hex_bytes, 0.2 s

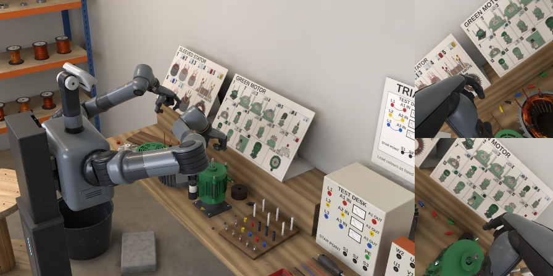R 29 1039 1771, 0 100 -1, 82 1 57, 71, tips 17 -12 122, 29 106 124, 6 44 75, -13 41 67. L -174 1003 2076, 0 100 0, -79 -1 -62, 28, tips 17 -16 108, 27 -78 109, 6 -44 75, -13 -40 66. Base. Camera 1292, 0 48 88, 100 0 0

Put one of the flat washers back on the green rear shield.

7098038848018008395C17FE8A780F7F07C180B800800800800800800800800800800800800B3D800800800800800800800800800800800800800800800
